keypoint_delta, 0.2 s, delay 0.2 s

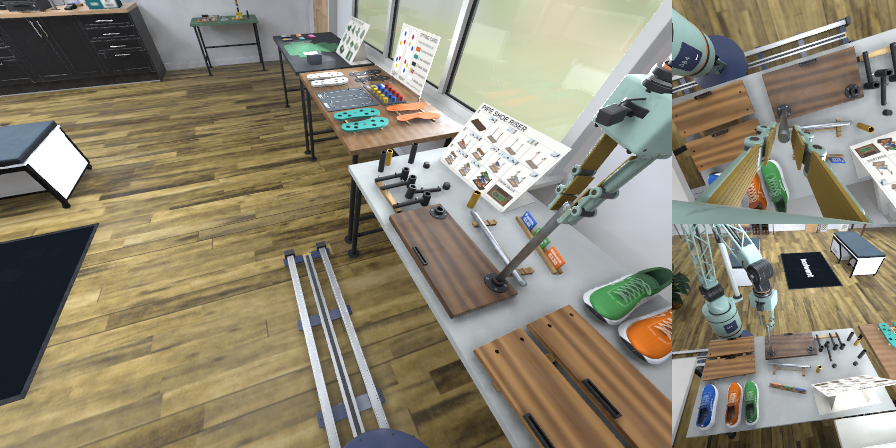R 499 374 384, 0 100 0, 12 0 99, 31. Base. Head 37 48. Camera 731, 0 74 67, 100 0 0

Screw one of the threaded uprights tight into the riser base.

R500500500533501507467501492 B500500500 E500500
